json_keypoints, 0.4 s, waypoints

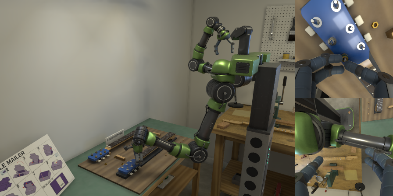R 222 -273 1547, -17 4 -98, 99 0 -17, 90, tips 0 -54 146, 12 53 147, -12 53 147. L 473 444 917, 5 -4 -100, 77 -63 7, 1, tips 0 9 129, 12 -11 131, -12 -6 129. Base. Camera -280 1441 1672, 54 -79 -27, -82 -57 1
{"right": {"points": [242.2, -278.6, 1665.4, 167.6, -273.6, 1556.6, 275.9, -273.3, 1537.8], "thumb": [0.0, -54.0, 145.8], "index": [11.5, 53.0, 146.8], "middle": [-11.5, 53.0, 146.8]}, "left": {"points": [466.6, 448.6, 1036.4, 480.9, 437.0, 917.4, 464.9, 450.2, 916.0], "thumb": [0.0, 9.5, 128.6], "index": [11.5, -11.4, 131.1], "middle": [-11.5, -5.5, 129.2]}, "base": [0.0, 0.0, 0.000]}

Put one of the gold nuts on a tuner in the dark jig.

{"right": {"points": [242.9, -278.2, 1665.5, 168.0, -273.1, 1556.9, 276.6, -272.8, 1538.0], "thumb": [0.0, -54.3, 145.8], "index": [11.5, 52.6, 146.8], "middle": [-11.5, 52.6, 146.8]}, "left": {"points": [467.1, 449.0, 1037.0, 483.2, 435.8, 918.1, 463.3, 452.2, 916.4], "thumb": [0.0, 12.6, 128.8], "index": [11.5, -14.3, 131.2], "middle": [-11.5, -8.5, 129.2]}, "base": [0.0, 0.1, 0.000]}
